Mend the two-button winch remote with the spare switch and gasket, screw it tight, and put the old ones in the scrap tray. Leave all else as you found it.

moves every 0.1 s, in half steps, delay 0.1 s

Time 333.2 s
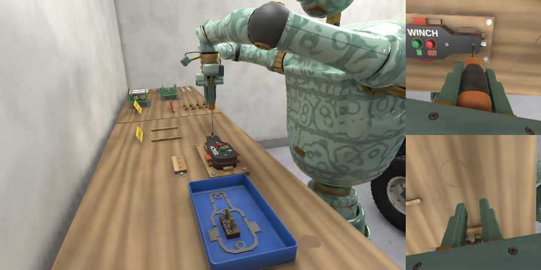C520 R506559503500600500598500520018e543507564 L507545456499600500520500598029e536494389

L502508500498620498500
L502508500498620498500
L502508500498622498500
L502508498500622498500e491554502
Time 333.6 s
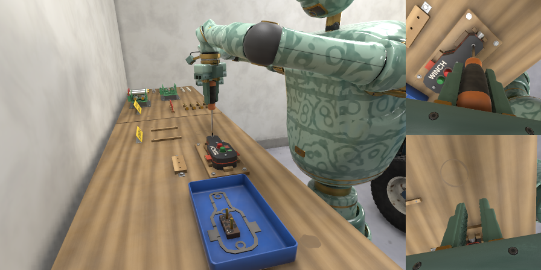C520 R506559503500600500598500520018e543507564 L507545456499600500588501548029e534503390

L502508498500622498500e493558507
L502508498500620498500e494550507
L502510498498620498500e496532507
L502510498498622498500e500514502
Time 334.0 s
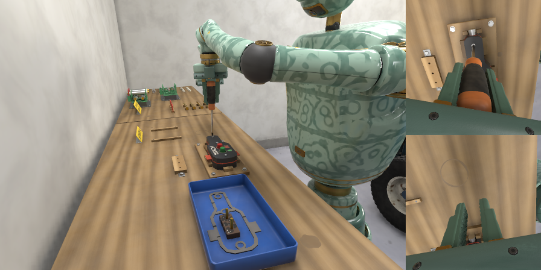C520 R506559503500600500598500520018e543508564 L507545456499600500593501463029e533511391

L502510498499622496500e500508500
L503510496499620496500e500506498
L502510498498620498500e500508500
L502508498498620498500e500504500
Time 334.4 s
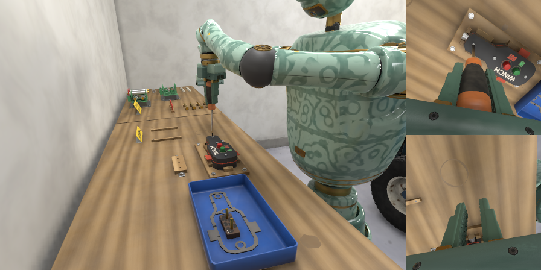C520 R505559503500600500598500520018e543507564 L507545456499600501531501405029e533512391

L500510498498622498500e500508500
L500510498499622496500e500504500
L500510498498620498500e500506500
L500510498498620498500e500504500
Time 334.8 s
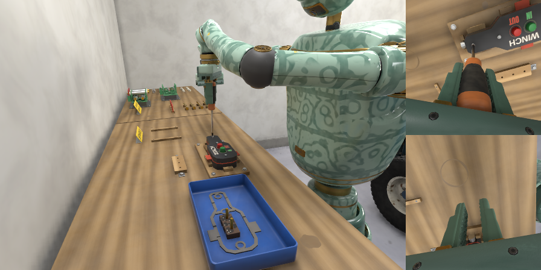C520 R506559503500600500598500520018e543507564 L507545456499600501447500415029e533512391

L500510498498622498500e498504502
L500508498498612498500e500506502
L500502498498564498500e500498502
L500496498498506498500
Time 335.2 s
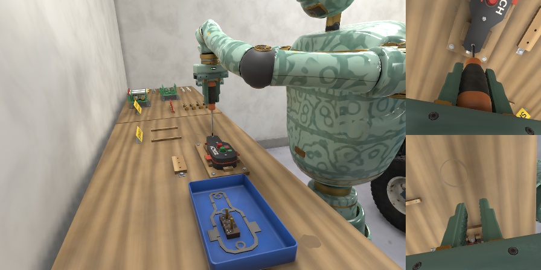C520 R505559503500600500598500520018e543507564 L507545456499600501402500480029e533512391

L502494498498448500500
L502494498498406500500
L502496498498386502500
L502496498500384502500e506464493
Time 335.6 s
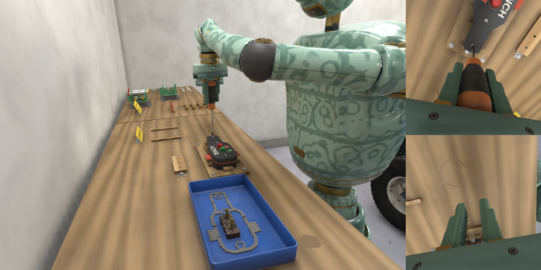C520 R505559503500600500598500520018e543508564 L507545456500600500421500439029e533504390

L502498500500384502500
L502498500500382500500
L502496500500382500500
L502496500500384502500
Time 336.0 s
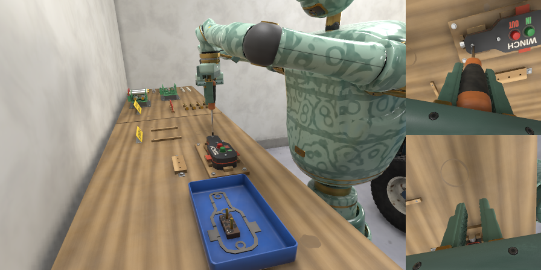C520 R505559503500600500598500520018e543507564 L507545456500600500495500400029e535496389

L502498502500384502500
L502498502500382502500
L500498500502382500500e512470502
L500498500500384500500e505488503
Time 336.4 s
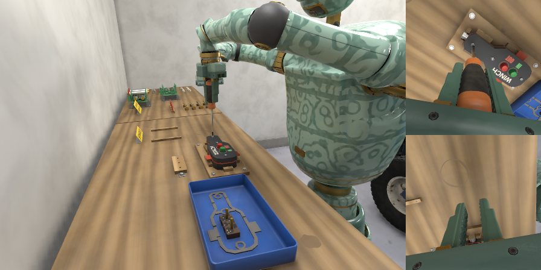C520 R505559503500600500598500520018e543507564 L507545456499600500573500431029e538488390

L500498500500384500500e502498500
L502498502500382500500e500502502
L500498500500382500500e498504500
L500498500500382500500e498504500
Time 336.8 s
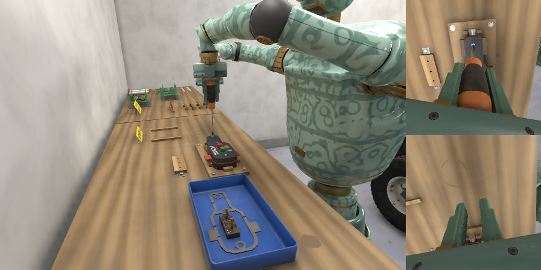C520 R505559503500600500598500520018e543507564 L507545456500600500599500510029e538488390

L500498500500382502500e502496502
L500500500500382502500e502496502
L500498500500384500500e500500502
L500498498500384500500e498504500
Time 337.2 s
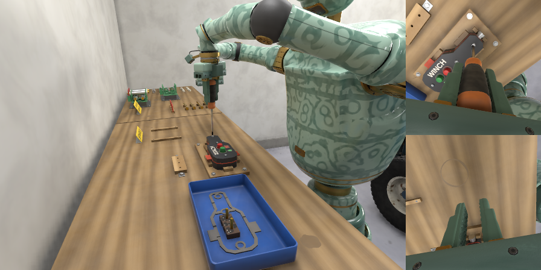C520 R505559503500600500598500520018e543507564 L507545456500600500557500582029e538488391

L500498498500382500500e500500500
L500500498500390500500e500500498
L500500498500430500500
L502502500
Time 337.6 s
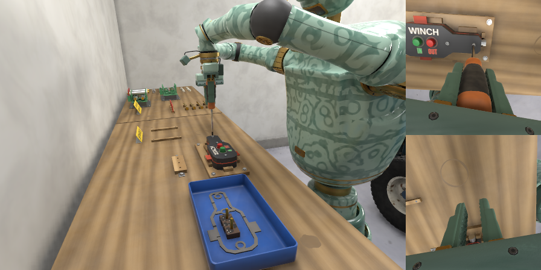C520 R505559503500600500598500520018e543507564 L506545456500600500481500598029e538488391

L502506500500496502500
L502510500
L500506498
hold
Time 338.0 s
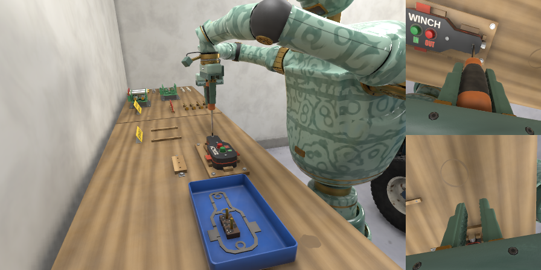C520 R505559503500600500598500520018e543507564 L507546456500600500476500597029e538488391

L500504498500500500500
hold
L500504500500508500500
L500506500500548500500
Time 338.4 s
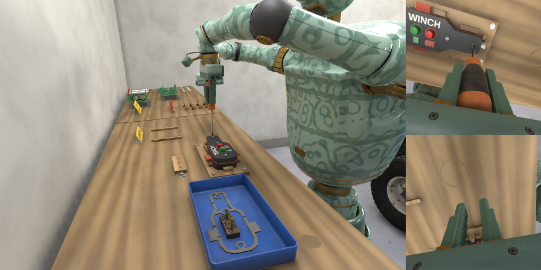C520 R506559503500600500598500520018e543507564 L507546456500600500476500597029e538488390

L502506500500594500500
L502506500500616500500
L502506500498620498500
L502508500498622498500
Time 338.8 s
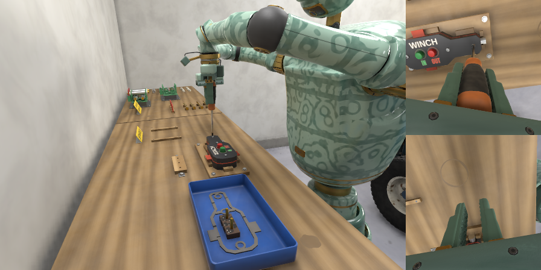C520 R505559503500600500598500520018e543507564 L507546456499600500540500592029e535496389

L502508500500622498500
L502508498500622498500e490554500
L502508500500622498500e491556506
L502508500498622498500e494554509
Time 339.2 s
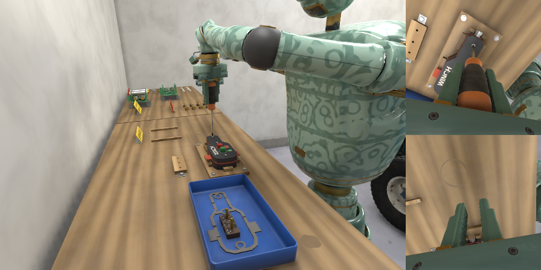C520 R505559503500600500598500520018e543507564 L507545456499600500596501528029e533505390

L502510500498622498500
L502510498500622498500e497534504
L504510499500622498500e498518500
L502510498500622498500e498510498
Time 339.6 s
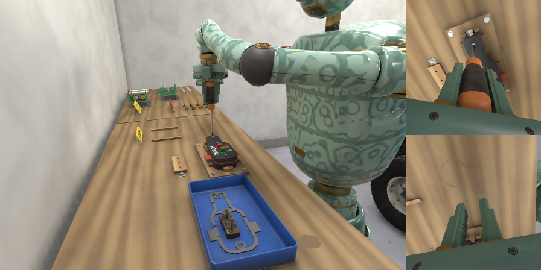C520 R506559503500600500598500520018e543508564 L507545456499600500583501444029e533511391

L502510498499622496500e500506500
L502510498499620496500e500506500
L502510498498620498500e500506500
L502510498498622498500e500508500
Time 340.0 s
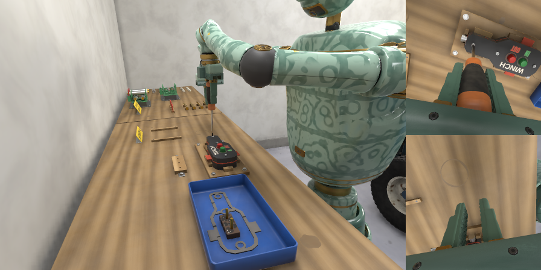C520 R506559503500600500598500520018e543507564 L507545456499600500510501401029e533511391

L501510496499622496500e500508500
L501510496499622496500e498506500
L500510498498622498500e500504500
L500510498498622498500e500504502
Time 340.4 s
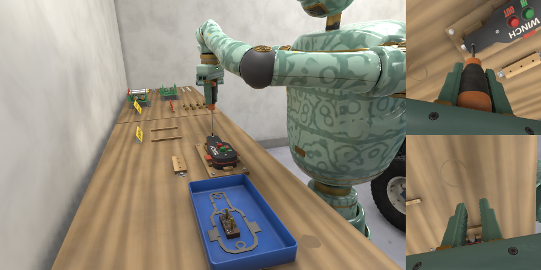C520 R506559503500600500598500520018e543507564 L507545456499600501430500429029e533512390

L500508498498612498500e500502502
L500502498498564498500e500494502
L500496498498508498500
L502494498498448500500
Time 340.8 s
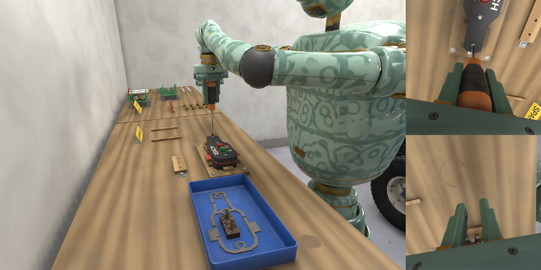C520 R505559503500600500598500520018e543507564 L507545456500600501402500481029e533511390

L504494499498406502500
L504496499498386502500
L502496500500384500500e505466497
L500498500500382500500
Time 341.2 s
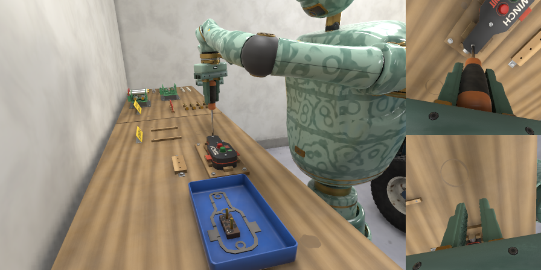C520 R505559503500600500598500520018e543507564 L507545456500600500436500424029e534502389

L502498500500382502500
L502496500500384502500
L502496502500384502500
L500498502500382500500
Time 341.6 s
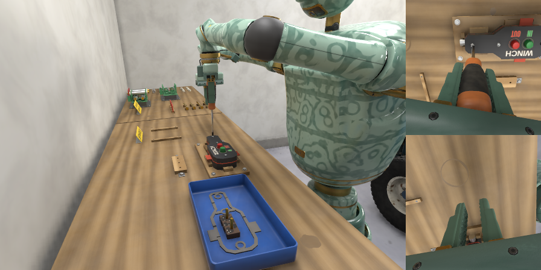C520 R505559503500600500598500520018e543508564 L507545456500600500516500401029e536494389

L500498502500382500500
L502498500502384502500e511468506
L502498500500384502500e505486503
L500498500500382500500e502498500
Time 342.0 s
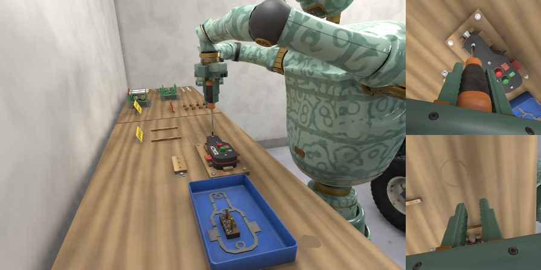C520 R505559503500600500598500520018e543507564 L507545456499600500585501448029e538488390

L500498500500382500500e500502500
L498498500500382500500e500502498
L500498500500384500500e498506498
L500500500500384500500e498506498
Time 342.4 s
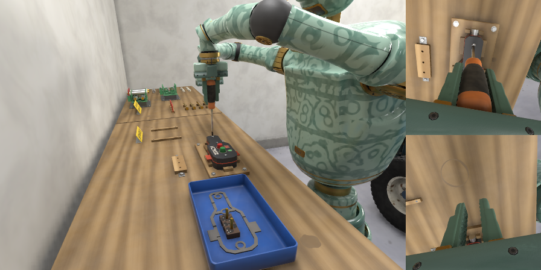C520 R505559503500600500598500520018e543508564 L507545456500600500595500531029e538488391

L500498500500382500500e500500502
L500500498500382500500e502494502
L500498498500382502500e502494500
L502498498500382502500e498502498
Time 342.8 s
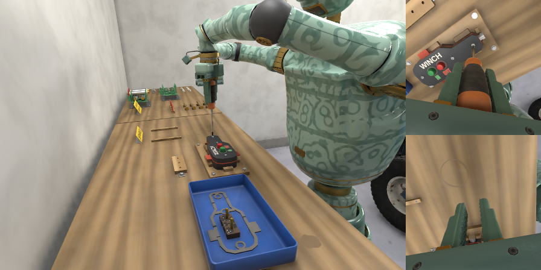C520 R505559503500600500598500520018e543507564 L506545456500600500538500592029e538488391

L502498498500390500500e501500496
L500500498500430500500
L500502500
L502506500500496500500
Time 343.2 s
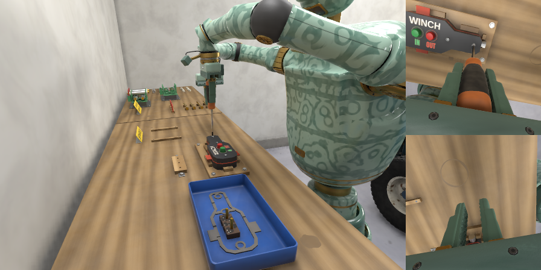C520 R505559503500600500598500520018e543508564 L506545456500600500476500597029e539487391

L502510500
hold
hold
hold
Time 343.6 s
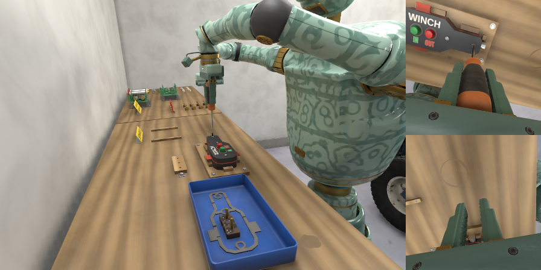C520 R506559503500600500598500520018e543508564 L507546456500600500476500597029e538488391

L500506500500548500500
L500506500500598500500
L500506500500620500500
L502506500500620498500
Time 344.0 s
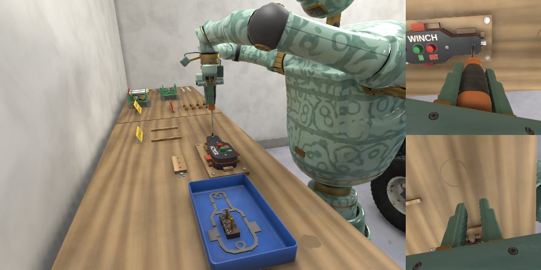C520 R506559503500600500598500520018e543508564 L507546456500600500530500595029e536493390

L502508500500620498500
L502508500500622500500
L502508500500622498500
L502508500498622498500
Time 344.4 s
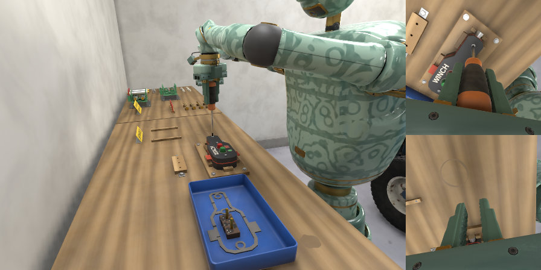C520 R506559503500600500598500520018e543508564 L507546456500600500592500538029e534502390

L504508501498622498500e494556509
L504510501500622498500
L504510499500622498500e497540504
L504510499500622498500e498520500
